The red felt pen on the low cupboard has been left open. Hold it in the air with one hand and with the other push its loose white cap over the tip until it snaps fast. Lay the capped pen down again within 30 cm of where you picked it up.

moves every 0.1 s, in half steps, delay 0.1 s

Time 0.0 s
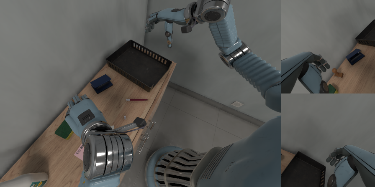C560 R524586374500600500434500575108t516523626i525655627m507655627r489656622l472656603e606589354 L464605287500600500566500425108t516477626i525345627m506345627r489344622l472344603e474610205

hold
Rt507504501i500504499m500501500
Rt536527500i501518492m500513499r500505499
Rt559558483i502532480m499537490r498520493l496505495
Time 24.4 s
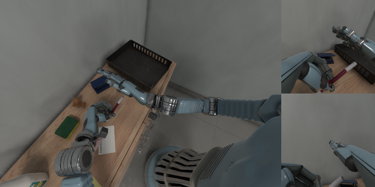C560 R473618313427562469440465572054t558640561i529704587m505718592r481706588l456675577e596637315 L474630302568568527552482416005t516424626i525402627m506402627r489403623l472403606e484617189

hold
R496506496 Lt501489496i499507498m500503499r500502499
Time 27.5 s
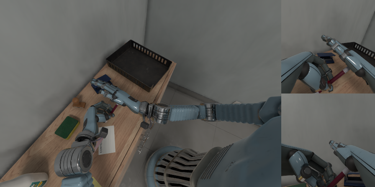C560 R467627307429562467438467571054t557641561i529704587m505718592r481706588l456675577e593639309 L474630302568568527552482416004t513422625i524402627m507403627r489403622l472403606e484617189

R515478515e508494521
R511486511e505494516
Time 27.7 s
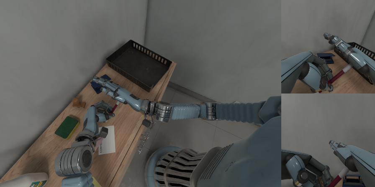C560 R469624309428562467439467572054t557641561i529704587m505718592r481706588l456675577e594638311 L474629302568568527552482416004t513422625i524402627m507403627r489403622l472403606e484617189

R506492504e503496508
hold
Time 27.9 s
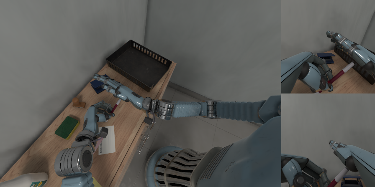C560 R470623310428562467439467572054t557641561i529704587m505718592r481706588l456675577e595638312 L474630302568568527552482416004t513422625i524402627m507403627r489403622l472403606e484617189

hold
hold
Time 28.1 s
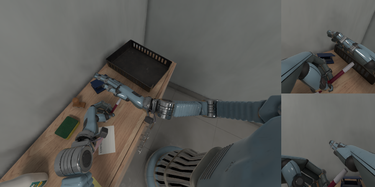C560 R470623310428562467439467572054t557640561i529704587m505718592r481706588l456675577e595638313 L474630302568568527552482416004t513422625i524402627m507403627r489403622l472403606e484617189

R506494504 Lt504487495i499509498m500504499
R511486509 L502500502500502502500t503489496i499508498m500503499r500502499
R523478518 L504502506500502506500t503490496i499507498
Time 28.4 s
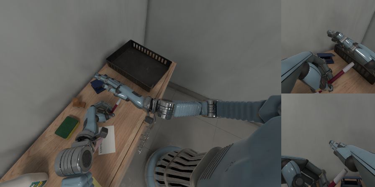C560 R471622311428562467439467572054t557641561i529704587m505718592r481706588l456675577e595637314 L474630302568568527551482416004t513423625i524402627m507402627r489403622l472403606e484617189

R534472527 L507504511497504512500t503491497m499502499
R547472540 L513508517494508520500t502492497i500506498
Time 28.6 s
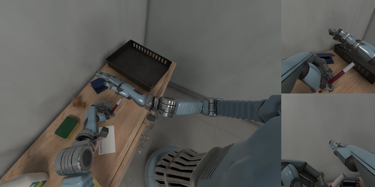C560 R474619313428562468439467572054t557641561i529704587m505718592r481706588l456675577e598636316 L474630302566571526551484416004t513423625i524402627m507402627r489403622l472403606e483617190

R559474547e555482544 L516512523494512526500m500502499r500501500
R568482555e571478548 L518512529494512530500t502492497
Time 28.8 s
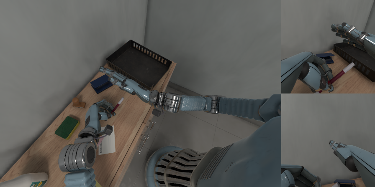C560 R479616317428562467439467572054t557641561i529704587m505718592r481706588l456675577e604635321 L475631304561576522549486414005t513423626i525402627m506402627r489403622l472403606e482616192

R572490558e581474542 L520514532494512532500t502493497
R574492560e587470537 L520514532494514532500i499505499
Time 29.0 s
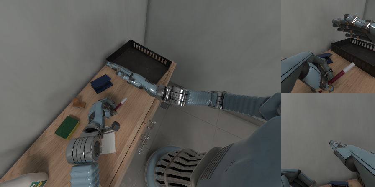C560 R487615324428562468439467572054t557641561i529704587m505718592r481706588l456675577e613632326 L477633308552583518547489412005t513423626i525402627m507402627r489403623l472403606e480616196

R574490560e590464533 L520516530494514532500
R574490560e590458529 L522516530492514531500
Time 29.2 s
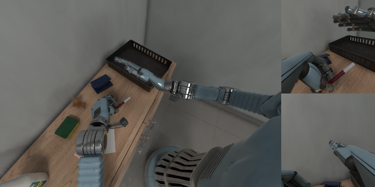C560 R495614330428562468439466572054t557641561i529704587m505718592r481706588l456675577e623628329 L478635311543590513543493410005t513423625i525402627m507402627r489403623l472403606e479616200

R574492560e590454523 L522516530492512531500
R568494553e583452516 L520516530494512532500
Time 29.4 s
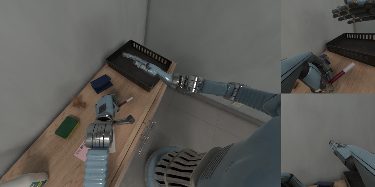C560 R503613337428562467439466572054t557641561i529704587m505718592r481706588l456675577e633623332 L480638314532594508539494408005t513423625i525402627m507402627r489403623l472403606e478616204

R559494547e569454511 L522518532494514532500
R542494533e550464506 L522526532494514532500
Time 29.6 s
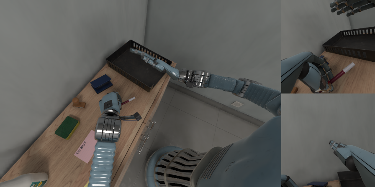C560 R511612342428562467439466572054t557641561i529704587m505718592r481706588l456675577e641618333 L482640317521598504535497406005t513423625i525402627m507402627r489403623l472403606e478616209

R524496522e530478502 L521534534494512530500
R511498509e512490501 L523542534494512526500
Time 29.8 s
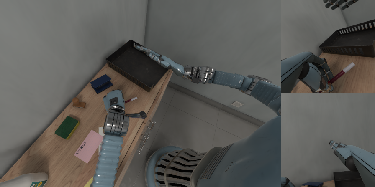C560 R515611346428562467439466572054t557641561i529704587m505718592r481706588l456675577e644615333 L484643321509600501530498405005t513423625i525402627m507402627r489403623l472403606e479618213

Re504498500 L521546534494510524500
R500500500 L518544527496508520500t501494498
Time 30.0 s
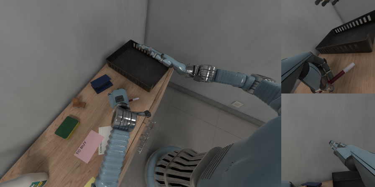C560 R515611346428562467439467572054t557641561i529704587m505718592r481706588l456675577e645615334 L486648324499600498527498404005t513423625i525402627m507402627r489403623l472403606e480620217

L513538519499506514500
L507528511
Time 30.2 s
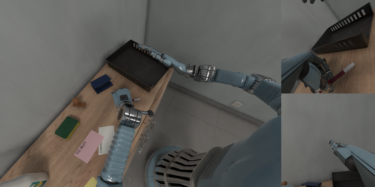C560 R515611346428562467439467572054t557641561i529704587m505718592r481706588l456675577e645615334 L487653327492600497524499403005t513424625i525402627m507402627r489403623l472403606e482622220

L504518504500500502500
L502510500
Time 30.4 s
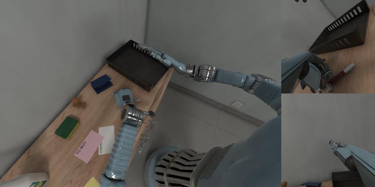C560 R515611346428562467439467572054t557641561i529704587m505718592r481706588l456675577e645615334 L488655328491600497523499403005t513424626i525402627m507402627r489403623l472403606e483623220

L500508498
hold
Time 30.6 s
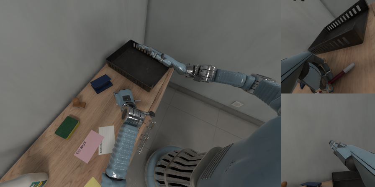C560 R515611346428562467439467572054t557641561i529704587m505718592r481706588l456675577e645615334 L488656328490599497523499403005t513424626i525402627m507402627r489403623l472403606e483623220

hold
L502502500t501495498i499503499m500501500
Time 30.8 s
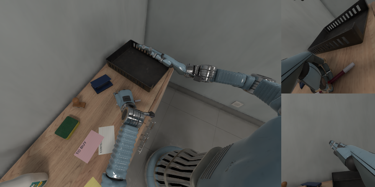C560 R515611346428562467439466572054t557641561i529704587m505718592r481706588l456675577e645615334 L488657328490599497523499403005t513424626i525402627m507402627r489403623l472403606e483623220

Lt500498500i500501500r500501500
L502500500t500501500i500499500m500499500r500499500l500499500
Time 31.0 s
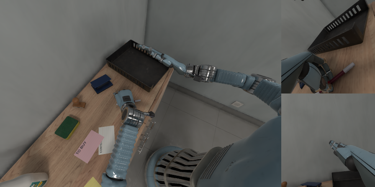C560 R515611346428562467439466572054t557641561i529704587m505718592r481706588l456675577e645615334 L488657328490599497524499403005t513424626i525403627m507402627r489403623l472403606e484623220

L502498498t500503501i500496501m500497500r500496500l500496500
L502494500t500504501i500494501m500494500r500495500l500494500
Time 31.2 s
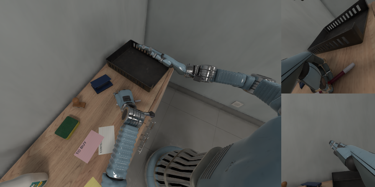C560 R515611346428562467439467572054t557641561i529704587m505718592r481706588l456675577e645615334 L488657328490599497524499403007t512425626i525402627m507401627r489402623l472403606e484623220

L500486500t502509499i501487500m500489500r500488500l500487501
L498474498t503505499i500489500l500488500
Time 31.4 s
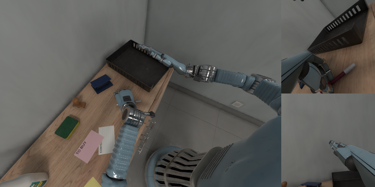C560 R515611346428562467439467572054t557641561i529704587m505718592r481706588l456675577e645615334 L488656328490599497524499403014t513428627i525397628m507397627r489398623l472398606e483623220

L496462494t503501500i500495500l500491500
L495448488t501500501
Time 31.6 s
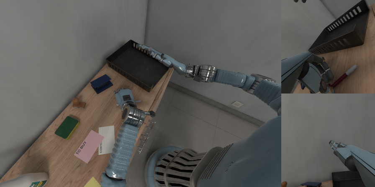C560 R515611346428562467439467572054t557641561i529704587m505718592r481706588l456675577e645615334 L488653328491600497524499403026t515432626i525389627m507390627r489390623l472389607e482621220

L489438481t501501501
L490436479
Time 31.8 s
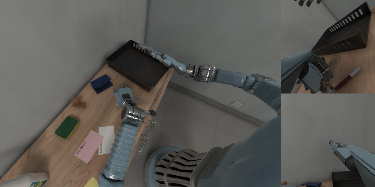C560 R515611346428562467439467572054t557641561i529704587m505718592r481706588l456675577e645615334 L487647326490599497524500403027t515433629i525390627m507390627r489389623l472387607e480619219

L489440481t501498498
L491454485
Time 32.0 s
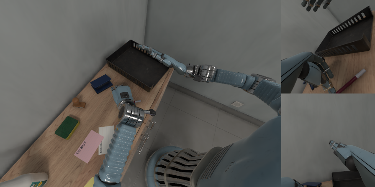C560 R515611346428562467439466572054t557641561i529704587m505718592r481706588l456675577e645615334 L486640324490599497523500403027t516433627i525390627m507390627r489389623l472387607e477615219

L495472490t500499499
L496486494
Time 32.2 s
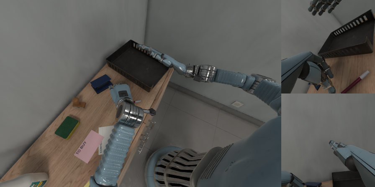C560 R515611346428562467439466572054t557641561i529704587m505718592r481706588l456675577e645615334 L485635322490600497524499403026t516432626i525390627m507390627r489389623l472387607e476614218

hold
hold
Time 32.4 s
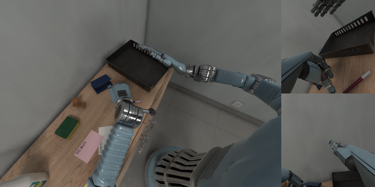C560 R515611346428562467439467572054t557641561i529704587m505718592r481706588l456675577e645615334 L485634322490599497524499403026t516432626i525390627m507390627r489389623l472387607e476613218

hold
hold
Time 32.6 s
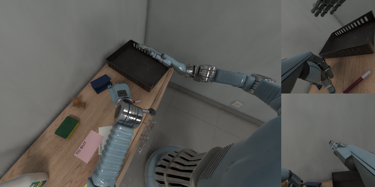C560 R515611346428562467439467572054t557641561i529704587m505718592r481706588l456675577e645615334 L485634322490599497524499403026t516432626i525390627m507390627r489389623l472387607e476613218

hold
hold
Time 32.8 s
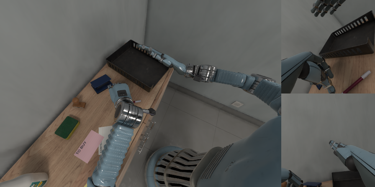C560 R515611346428562467439467572054t557641561i529704587m505718592r481706588l456675577e645615334 L485634322490599497524499403026t516432626i525390627m507390627r489389623l472387607e476613218

hold
hold
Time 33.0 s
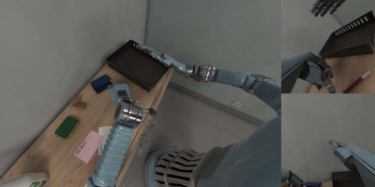C560 R515611346428562467439467572054t557641561i529704587m505718592r481706588l456675577e645615334 L485634322490599497524499403026t516432626i525390627m507390627r489389623l472387607e476613218

hold
hold
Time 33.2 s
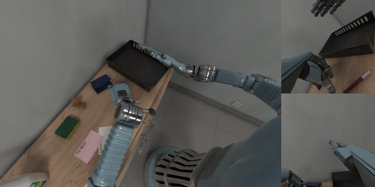C560 R515611346428562467439467572054t557641561i529704587m505718592r481706588l456675577e645615334 L485634322490599497524499403026t516432626i525390627m507390627r489389623l472387607e476613218

done
